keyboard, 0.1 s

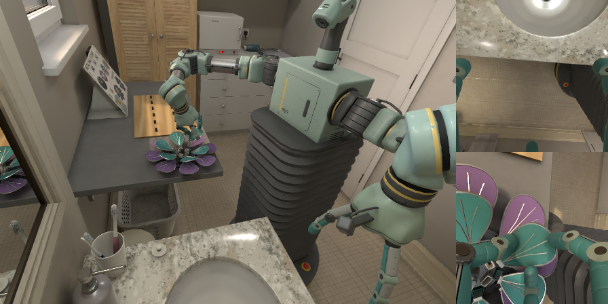R -94 540 893, 29 88 39, 96 -25 -15, 42, tips 0 -28 146, 26 14 146, -26 14 146. L 263 369 243, 0 100 0, -79 0 61, 142, tips 0 82 147, 71 -41 147, -71 -41 147. Base. Camera 645, 5 58 81, 100 -9 0

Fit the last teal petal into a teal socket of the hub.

R> d1 f4 s1 k1 e1 x15
